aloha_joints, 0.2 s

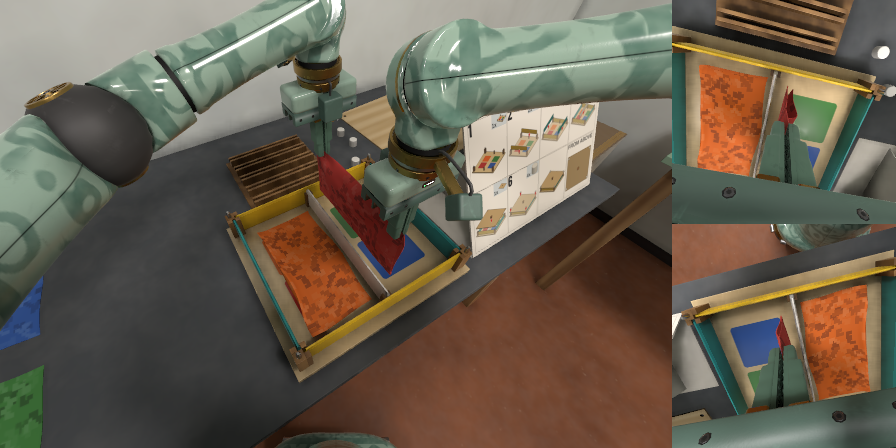R joints 116 29 -103 116 130 -95 81, 411 -89 190, 0 1 -100, -52 85 1, 2. L joints 95 2 -74 54 121 -124 -55, 595 25 190, 0 -1 -100, 52 -85 0, 2. Torso joints 289. Base. Head 0 52. Camera 162 0 517, 62 0 -79, 0 -100 0
[1.664, 0.043, -1.296, 0.951, 2.115, -2.171, -0.955, 0.02, 2.026, 0.514, -1.794, 2.029, 2.270, -1.658, 1.421, 0.02, 0.289, 0.000, 0.000, 0.000, -0.001, 0.906]

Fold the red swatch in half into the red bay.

[1.627, 0.049, -1.297, 0.963, 2.068, -2.136, -0.975, 0.04, 1.985, 0.510, -1.809, 2.034, 2.209, -1.632, 1.426, 0.03, 0.289, 0.000, 0.000, -0.001, -0.001, 0.906]
